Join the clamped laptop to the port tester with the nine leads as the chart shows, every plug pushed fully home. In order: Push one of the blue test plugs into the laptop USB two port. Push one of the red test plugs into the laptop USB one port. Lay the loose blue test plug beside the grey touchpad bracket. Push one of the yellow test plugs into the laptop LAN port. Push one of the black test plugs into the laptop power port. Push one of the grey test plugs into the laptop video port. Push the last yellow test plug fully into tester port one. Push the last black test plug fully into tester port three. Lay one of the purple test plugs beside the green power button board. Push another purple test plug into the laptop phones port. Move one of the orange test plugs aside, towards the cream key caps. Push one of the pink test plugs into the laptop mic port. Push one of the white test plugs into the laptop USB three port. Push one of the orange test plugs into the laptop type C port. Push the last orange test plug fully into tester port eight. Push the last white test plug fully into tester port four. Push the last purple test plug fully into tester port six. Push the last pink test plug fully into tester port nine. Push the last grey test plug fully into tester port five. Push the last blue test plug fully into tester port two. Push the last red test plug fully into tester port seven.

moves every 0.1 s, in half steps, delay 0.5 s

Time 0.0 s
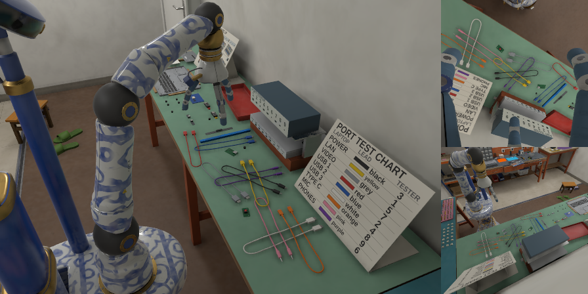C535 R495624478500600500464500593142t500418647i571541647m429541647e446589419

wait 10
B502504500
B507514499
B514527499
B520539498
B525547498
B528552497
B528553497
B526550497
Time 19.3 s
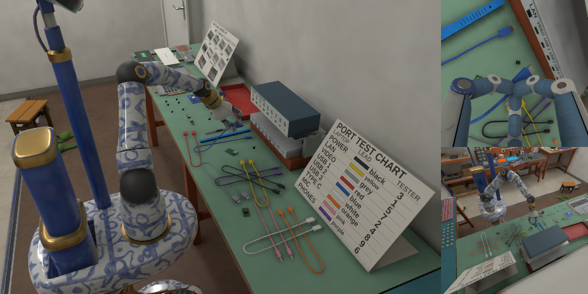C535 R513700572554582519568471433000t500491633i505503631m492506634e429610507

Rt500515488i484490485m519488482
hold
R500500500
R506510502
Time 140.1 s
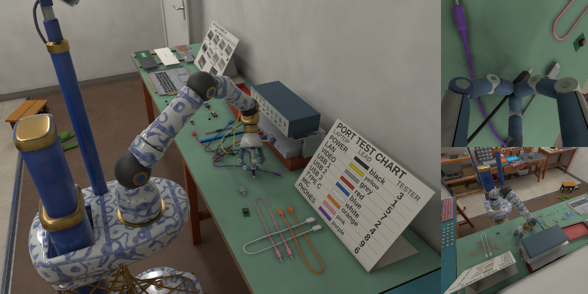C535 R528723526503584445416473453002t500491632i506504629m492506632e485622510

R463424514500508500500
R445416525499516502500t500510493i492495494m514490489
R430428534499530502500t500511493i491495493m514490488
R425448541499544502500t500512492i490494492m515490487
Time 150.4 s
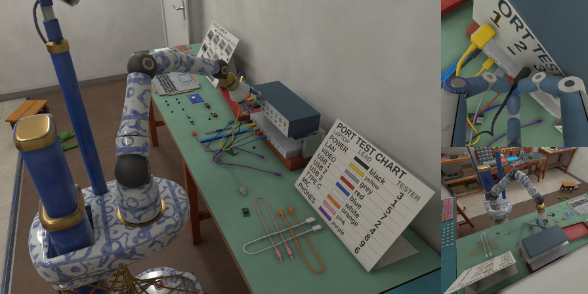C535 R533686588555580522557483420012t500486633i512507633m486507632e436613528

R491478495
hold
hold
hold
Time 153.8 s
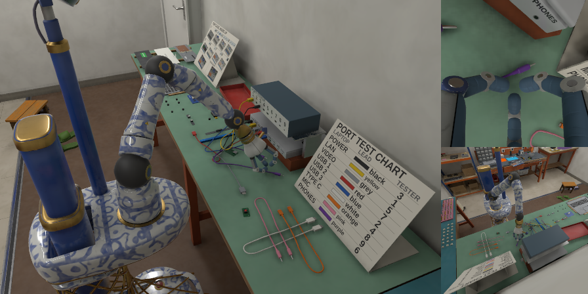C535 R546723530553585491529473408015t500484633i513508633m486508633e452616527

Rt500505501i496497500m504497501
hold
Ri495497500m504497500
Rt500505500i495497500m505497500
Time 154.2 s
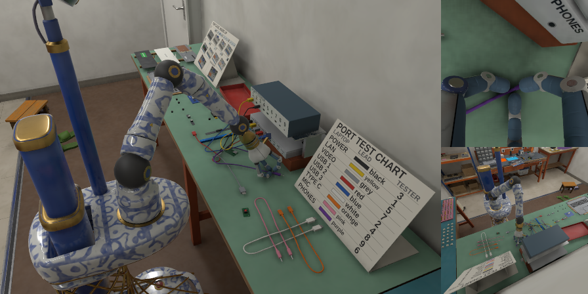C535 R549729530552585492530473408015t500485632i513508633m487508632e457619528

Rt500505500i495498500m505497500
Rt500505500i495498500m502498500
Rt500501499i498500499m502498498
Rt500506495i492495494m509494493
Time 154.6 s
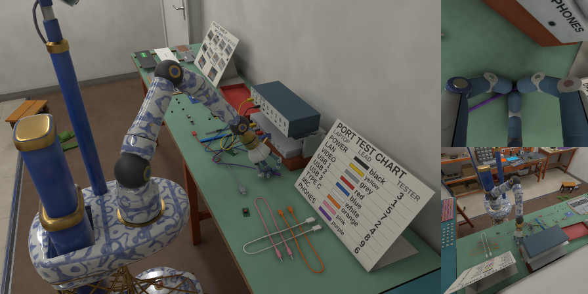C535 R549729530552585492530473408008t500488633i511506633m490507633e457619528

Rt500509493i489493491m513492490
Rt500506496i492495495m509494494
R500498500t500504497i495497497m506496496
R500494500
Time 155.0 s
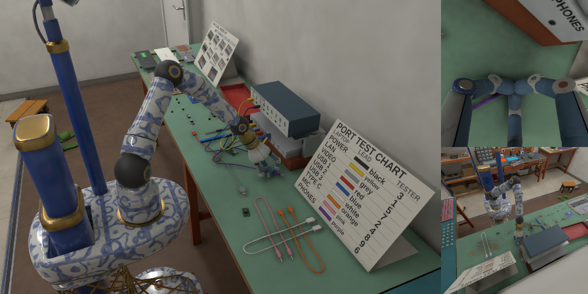C535 R548729530552585492530473409001t500492633i507504633m492505634e457619528

R500486500
R500480500
R500480500t500505497m507496495
Ri494496495m508495494
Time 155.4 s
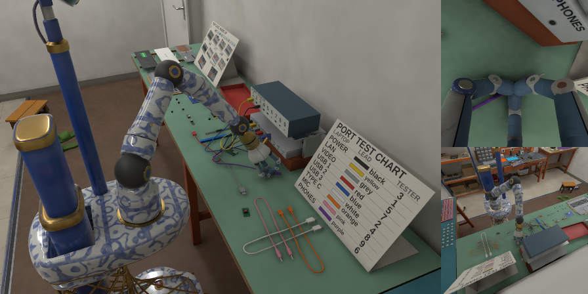C535 R549729530552585492530473409000t500493633i505503632m493505633e457619528

Rt500506496i493496495
Rt500507496i492495494m509494493
Rt500507495m510494492
Rt500508495i491495493
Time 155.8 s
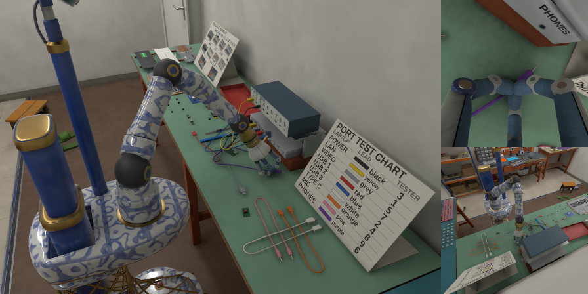C535 R549726530553585492530473409000t500493633i505503632m493505633e456618528

R494494495500506500500t500508494i490494492m511493491
R481484488500518500500m512493491
R465472480500532500500t500509494i489493491m512492490
R450464473500542500500t500509493i489493490m513492489
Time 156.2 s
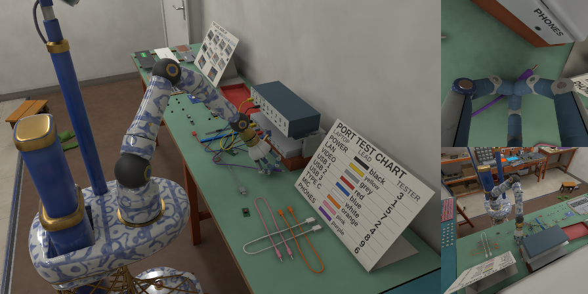C535 R549725530552585492530473409000t500493633i505503632m493505633e455617527

R439460465500550500500t500510493i488493490
R432464457500552500500t500511492i487492489m514491488
R427474453499550502500i487492488m515491487
R427484448497546500500t500512491i486492487m515490486
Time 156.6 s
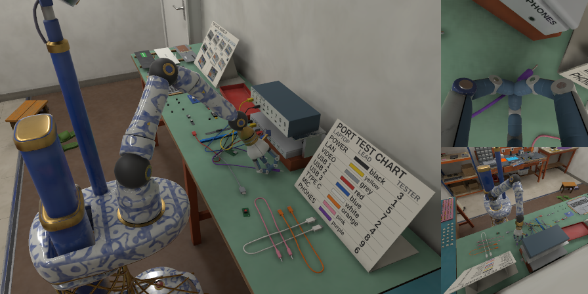C535 R546723529552585488522473406000t500493633i505503632m493505633e453618529

R426492445497542500500i485491487m516490486
R426498445499540502500t500513490i485491486m517489485
R427504443499542502500i484490485m517489484
R429510442499546502500t500514489i484490484m518489483
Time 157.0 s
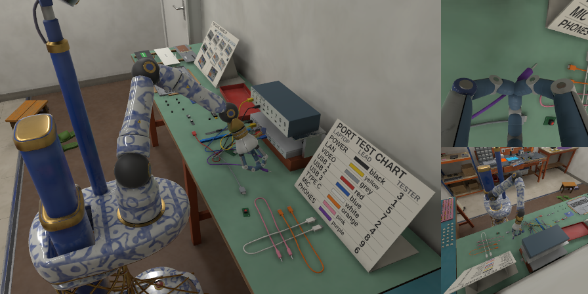C535 R533716521545585473490475404000t500493633i505503632m493505633e437619534

R436516442499550502500
R446522445499552502500
R460532451498552503500
R466542456499550502500
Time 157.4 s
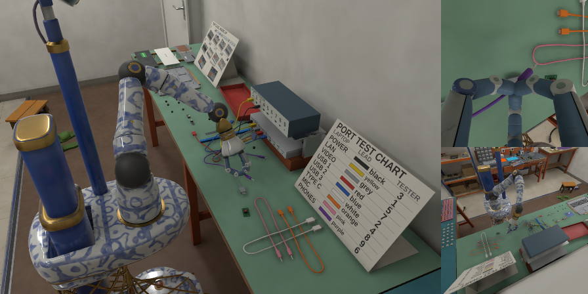C535 R517714509535585461462475411000t500493633i505503632m493505633e425621535

R476546469499540502500
R488546483
R497536495500506500500
R498516499500502500500
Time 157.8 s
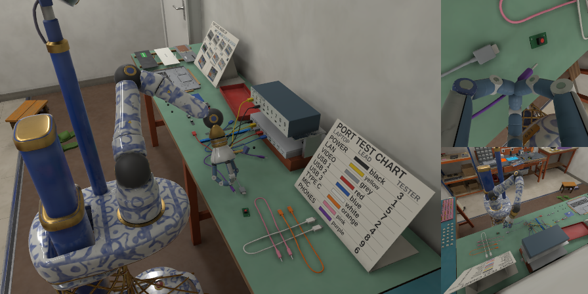C535 R504718498520585451434475429000t500493633i505503632m494505633e420626537

hold
hold
hold
hold
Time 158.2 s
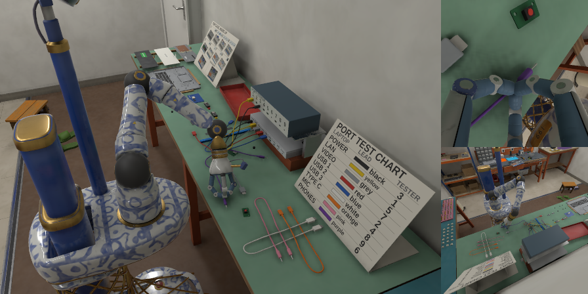C535 R500727492508585447420474446000t500493633i505503632m494505633e426633542

Rt500512490i486491486m516490485
Rt500504495i494496493m507495492
Rt500494499i505502499m497501498
Rt500491500i509505500m493503500
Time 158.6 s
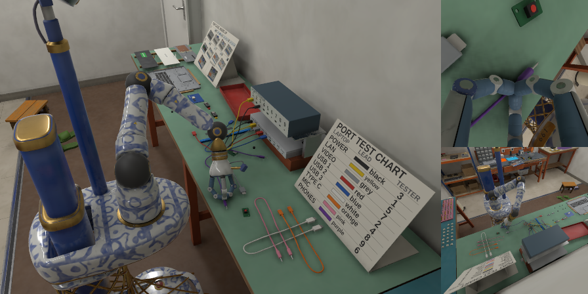C535 R500728492507585447420474447000t500493633i505503632m494505633e427634543

Rt500491501m492504501
Rt500495501
Rm497501501
Rm499500500
R500492503
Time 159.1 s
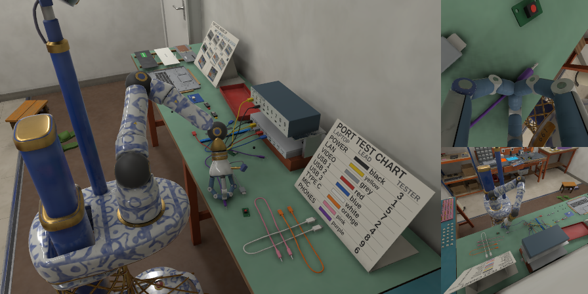C535 R500728492507585448420474446000t500492632i506503631m493505632e427634543

R501476506
R499458512
R496446522
R495446526
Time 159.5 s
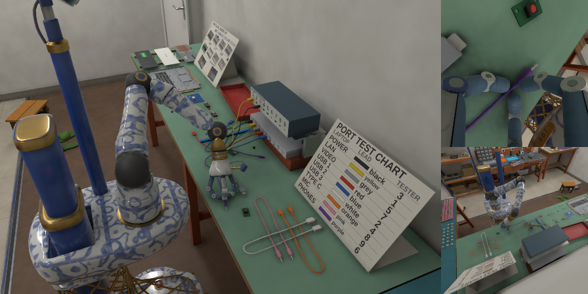C535 R500728492507585448420474446015t500484632i514508632m487508633e427634543

R497456523
R499472514
R501488506
R500496500
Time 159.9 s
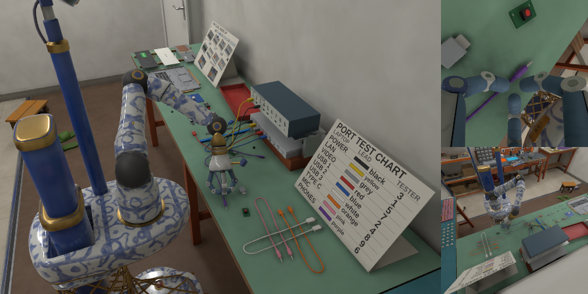C535 R500722494507585448420474446016t500484633i514508632m486508633e425632542

hold
hold
R509496525500496500500
R521490552500488500500
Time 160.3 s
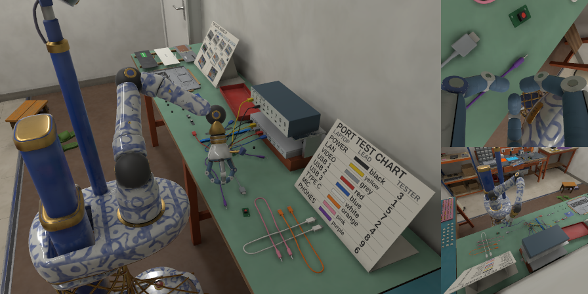C535 R499715498507585448420474446016t500484633i514508632m486508633e420629539

R531488580500476500500
R538490598500464500500
R539492606500452500500
R538494604500444500500
R534496593501440498500
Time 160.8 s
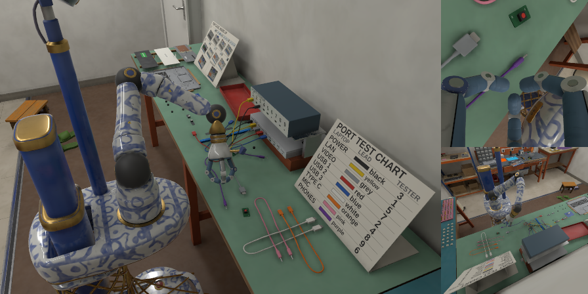C535 R500714500508585448420474446016t500484633i514508632m486508633e420629539

R530498582501440498500
R526498571501440498500
R523498561503438500500
R519496550503438500500
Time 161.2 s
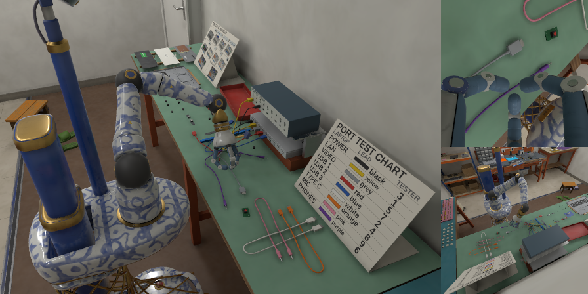C535 R506712516517585450432473432016t500484633i514508632m486508633e419631540

R516496541501438498500
R514496537501438498500
R515496532501438498500
R515500529501440498500
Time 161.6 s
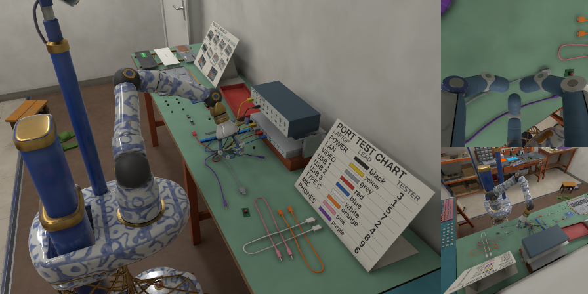C535 R515711537538584462471473408016t500484633i514508632m486508633e418629539

R517504526501444498500
R521514522501458498500
R523522516503472500500
R514518508503486500500
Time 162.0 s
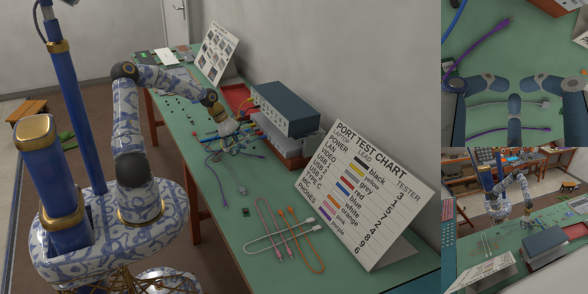C535 R519711547551584483513473405016t500484633i514508632m486508633e419620533

hold
hold
hold
hold
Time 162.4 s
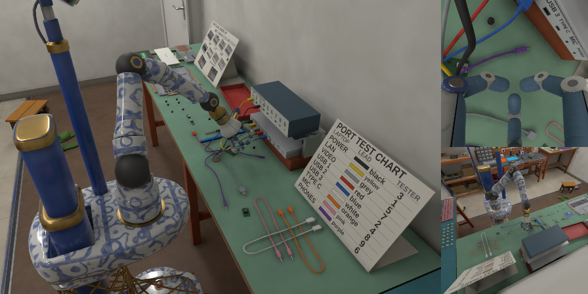C535 R523712553554584503547472416016t500484633i514508632m486508633e428611526

hold
R513510505
R527524511499498502500
R542536518499496502500
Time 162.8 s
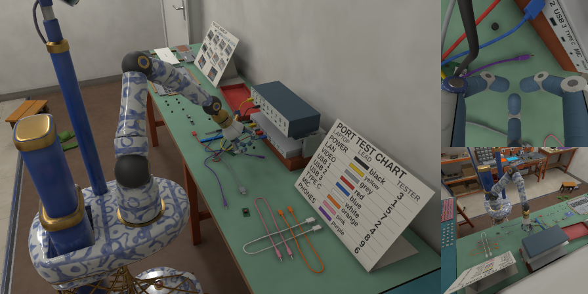C535 R524714554554584507552473419016t500484633i514508632m486508633e432610525

R547544521500496500500
R540550516500496500500
R528548509
R520536503
R517522498
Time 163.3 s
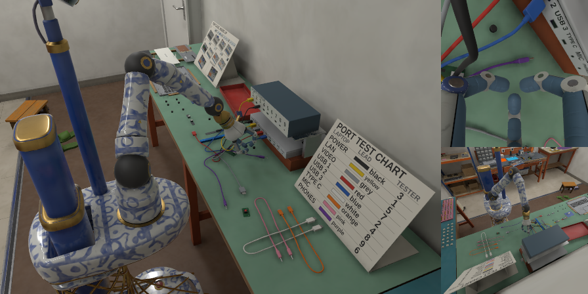C535 R527716555554584507552473419016t500484633i514508632m486508633e436612527

hold
R505506497
hold
hold
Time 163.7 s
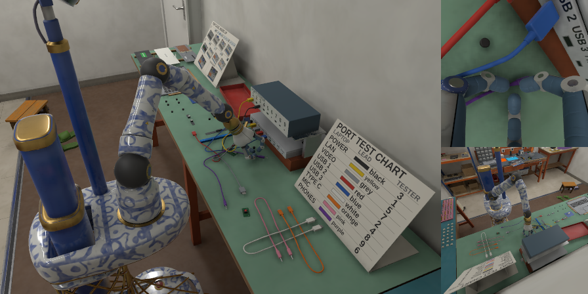C535 R535726559553584507554473421016t500484633i514508632m486508633e446619532

Rt500501500m499501501
hold
Rt500505500i496498500m503498501
hold
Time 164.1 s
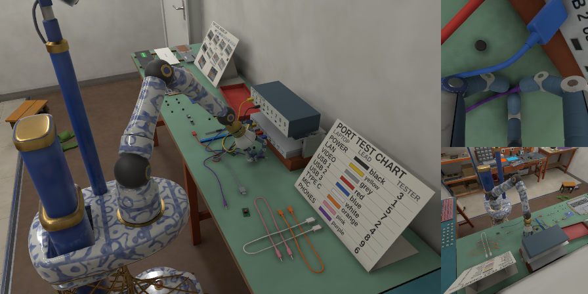C535 R537729559553584508555473421016t500484632i514508632m487507632e448620532

R504506498t500505500i496498500m504498501
Rt500505500i496497500m504498500
Ri501500500m499500500
Rt500505500
Rt500504497i495497496m506497496
hold
Ri494496497
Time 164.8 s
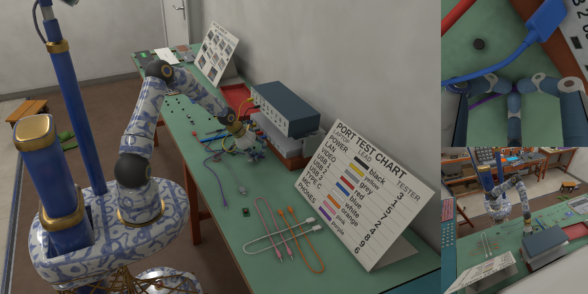C535 R537729558553584508554473421009t500488633i511507633m489506632e449620532

Rt500503497i495497498m506496497
R502500501m506496497
R502494501t500504497i496498498m507495496
R502488501t500505497i495497497m507495495
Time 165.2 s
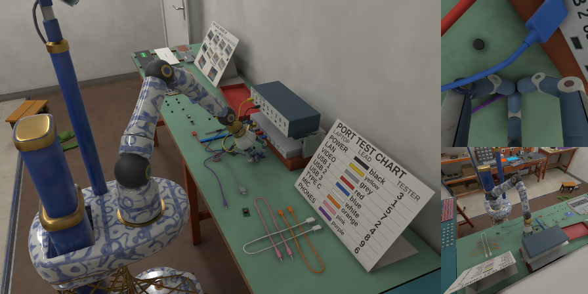C535 R537729558553584508554473421005t500492633i511506632m490506632e448620532

R500480500t500506496i494497496m508494494
R500476500i494496496m509494493
R500474500t500507495i493496495
R500480500m510493492
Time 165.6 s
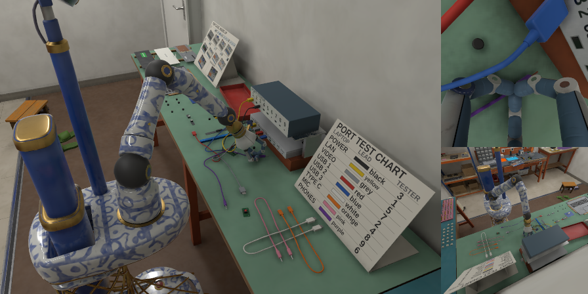C535 R537729558553584507554473421001t500492632i506504630m491506632e448620532

Rt500508494i492495494m511493491
R500498500
Rt500509494i490494493m512492490
hold
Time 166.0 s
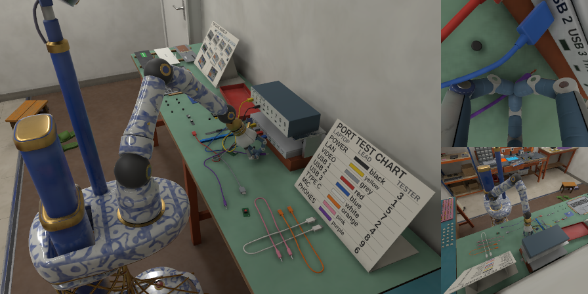C535 R538726558553584508555473421001t500492632i506504630m492506632e447618531

R503496487t500510493i489494492m513491489
R507490468t500511492i488493490m514491487
R510476442500496497500m515490487
R509460423500490497500t500512491i487492489m516490486
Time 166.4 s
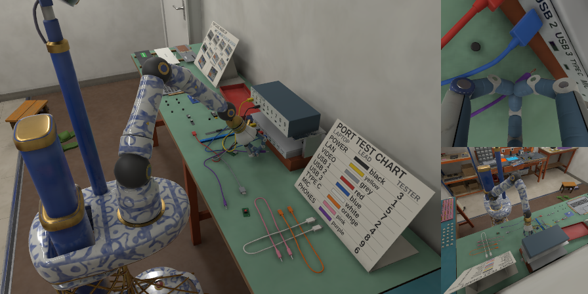C535 R538723558553584508555473421001t500492632i506503630m492506632e447617530

R502442416501482496500
R495430422501476493500t500513490i486492487m517489484
R490430439499474492500t500514490i485491487
R490440457499476494500t500514489i485491486m518488483
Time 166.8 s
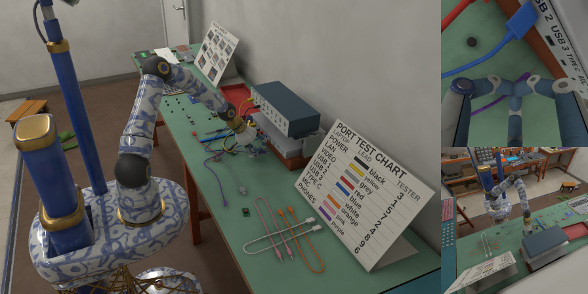C535 R538722555553584508555473421000t500492632i506503631m492506633e447616528

R494460475500484497500t500515488i484490485m519488482
R499482489i483490484m520487481
R500496500500498500500t500516487m520487480
Rt500514489i485491486m518488483
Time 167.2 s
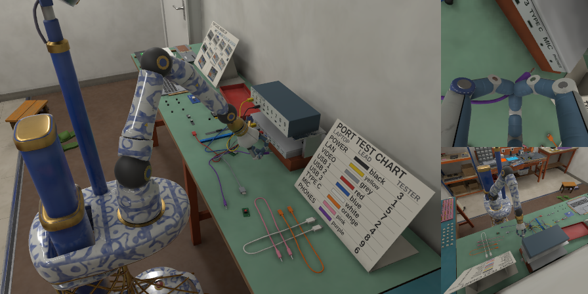C535 R538711540555582515563471428000t500492633i506503631m492506633e450601510

hold
hold
R508516503
R517532508501500498500
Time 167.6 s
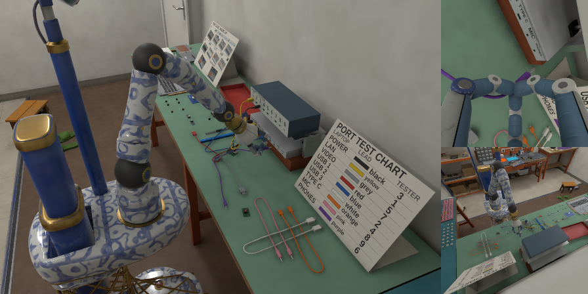C535 R537702534556580522570469436000t500492633i505504631m492506633e449594497

R529546515504502498500
R534550519t500516487i482489483m520487480
R536542516t500518485i481488480m522486476
R530526513501500498500t500519484i479487478m524485474
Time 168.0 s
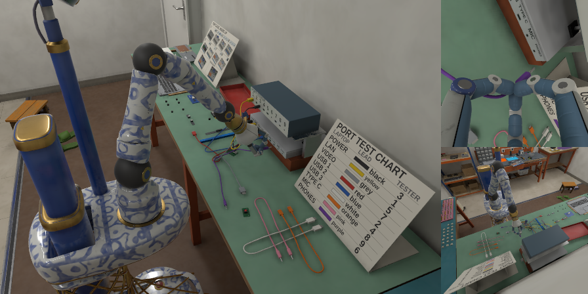C535 R537702534555580522570469436000t500492633i505504631m492506633e450594497

R519510508t500519483
Rt500518485i480488480m523485476
Rt500515488i484490485m519487481
Rt500514489i484490486m518488482
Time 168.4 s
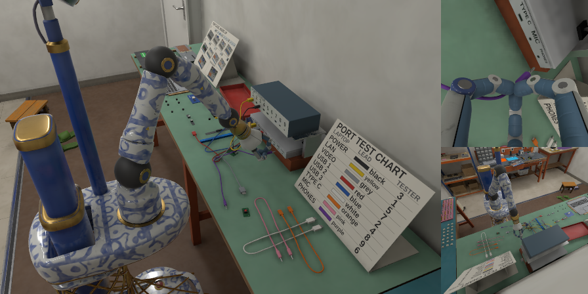C535 R542711537556580522569469435000t500492633i505504631m492506633e458599501

R500500500
R503500500504502501500
R507500501506506502500
R510500500
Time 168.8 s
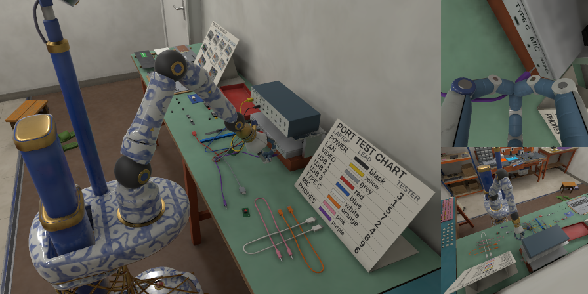C535 R547714539557579523569469434000t500492633i505504631m493506633e463602503

R509500502
R507502501
R508504499
R509502502
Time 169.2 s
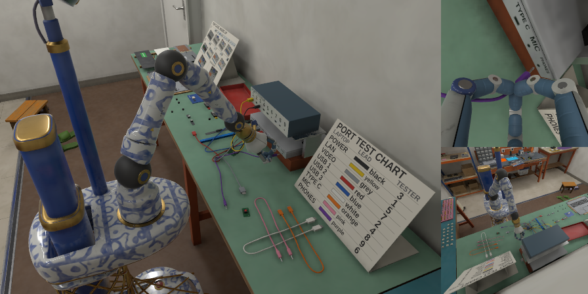C535 R546714539557579523569469434000t500492633i505504631m492506633e464602503

R512498504t500516488i483490484m520487481
R516498505t500517486i481489482m522486478
R521498506t500519484i479488479m524485475
R502500501500500500500t500520483i479487477m524485473
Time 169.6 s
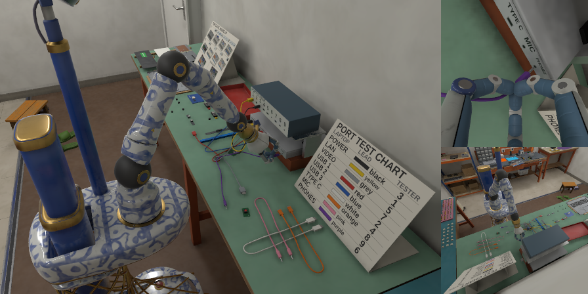C535 R548715539557579523567472432000t500492633i505504631m492506633e465603502

hold
hold
R504498498501500498500
hold
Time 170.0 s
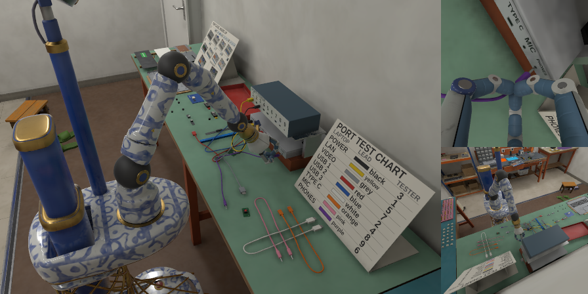C535 R549715539556579523568472432000t500492633i505503631m492506633e466603503

hold
R500498500
R498498499
R498500499
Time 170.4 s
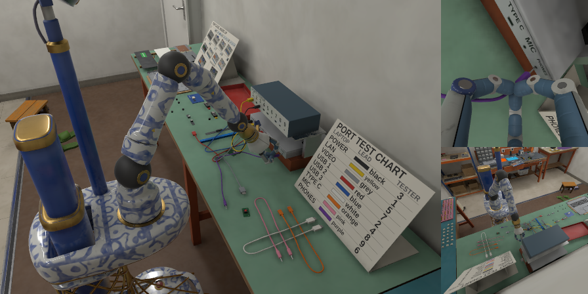C535 R549715539556579523568472432000t500492633i505504631m492506634e466603503

Rt500517486i482489482m521486478
Rt500515488i484490485m519488482
hold
hold
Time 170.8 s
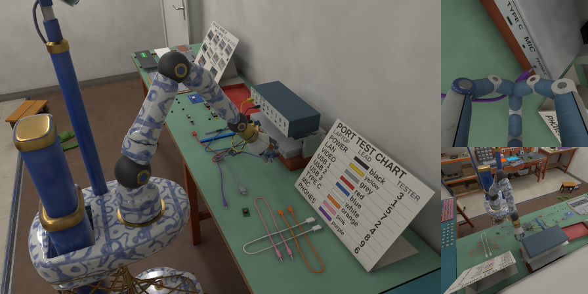C535 R549715539556579523568472432000t500492633i505504631m492506634e466603502

R494496501502504501500
R490494500503506502500
hold
hold
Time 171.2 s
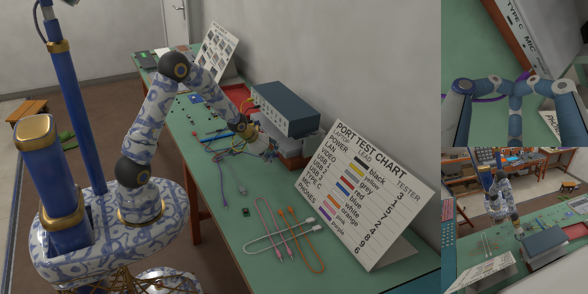C535 R548715539557579523568472432000t500492633i505504631m492506634e466603502

hold
hold
hold
R504500501
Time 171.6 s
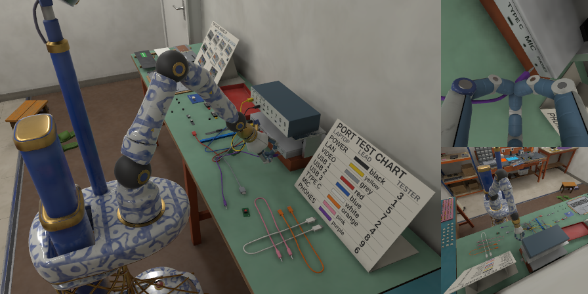C535 R547714539556579523566473430000t500492633i505504631m492506634e464602502

R509500502
R510502500500500497500
R510504500
R509502502
R512498504t500517486i482489482m521486478
R515498507t500518485i480488480m523485476
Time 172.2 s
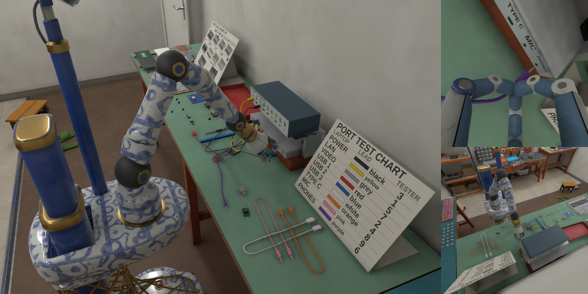C535 R547714539556579523566473430000t500492633i505504631m492506634e464602502

R502502501500500500500t500520483i478487477m525484473
R501500498
hold
hold
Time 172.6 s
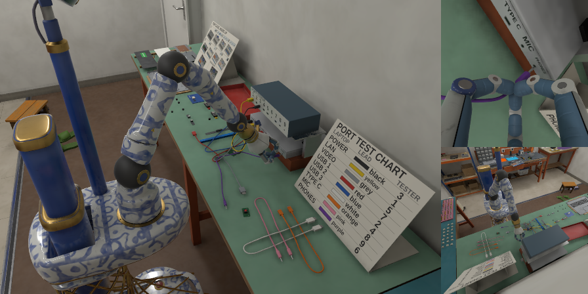C535 R549715539557579523566472430000t500492633i505504631m492506634e465603503

Ri478487476m525484472
hold
hold
R500500500
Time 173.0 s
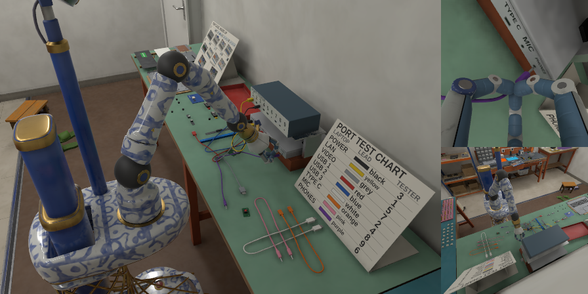C535 R549715539557579523566473430000t500492633i505504632m492506634e465603503

R498500499
Ri479487478m524485474
Rt500516487i483490483m520487480
Rt500515488i484490485m519487481
hold
R497498500
R493494502502502501500
R490492503505504504500
